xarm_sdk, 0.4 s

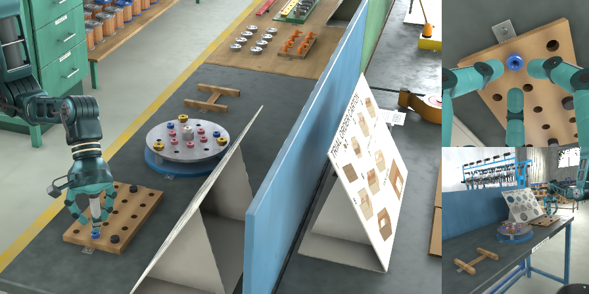R 164 -356 60, 0 0 -100, 14 99 0, 28, tips 0 -22 152, 19 11 152, -19 11 153. Base. Camera -131 -1537 940, 39 77 -50, 89 -45 1
arm.set_servo_cartesian([163.7, -356.4, 59.9, 179.7, 0.0, 171.7])
arm.set_gripper_position(160)
arm.move_thumb(0.0, -22.1, 152.4)
arm.move_index(19.0, 11.0, 152.4)
arm.move_middle(-19.5, 11.3, 152.9)
base.move(0.0, 0.0, 0.0)

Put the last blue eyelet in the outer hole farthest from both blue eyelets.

arm.set_servo_cartesian([162.8, -357.1, 30.7, 180.2, -0.1, 171.8])
arm.move_thumb(0.0, -21.8, 152.4)
arm.move_index(19.0, 11.0, 151.8)
arm.move_middle(-19.8, 10.9, 152.8)
